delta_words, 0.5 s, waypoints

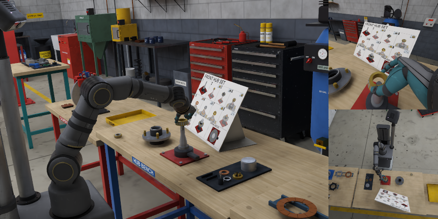R 44 476 1471, -33 79 52, 85 0 53, 29, tips 14 9 105, 14 65 105, 6 38 53. Base. Camera 639, -2 28 96, 100 7 0

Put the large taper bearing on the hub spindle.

R right 2 down 53 tipnear 2 tipright 1 close 15t502525495i502475493m500500500 B500500500
